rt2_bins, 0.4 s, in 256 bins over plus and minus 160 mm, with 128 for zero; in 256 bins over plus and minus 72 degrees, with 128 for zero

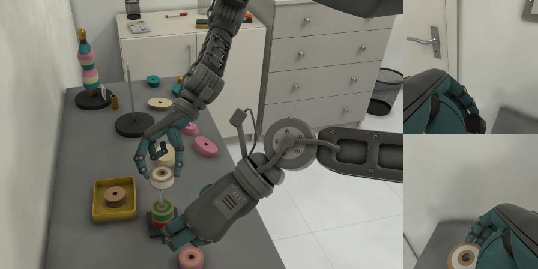R 410 45 165, 15 63 -76, 97 -23 0, 47, tips 15 15 124, 24 77 125, 6 77 125, -10 43 55. L 427 262 237, 38 -46 -81, -78 -63 -1, 25, tips 16 -26 124, 23 -65 125, 6 -66 125, -11 -43 56. Base. Camera 517 650 702, -26 -77 -58, -95 31 0

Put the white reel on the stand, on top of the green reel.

0 129 128 121 128 128 128 169 128 128 128 128 128 128 128 128 128 128 128 128 128 128 128 128 128 128 230 128 128 128 128 128 128 128 128 128 128 128 128 128 128 128
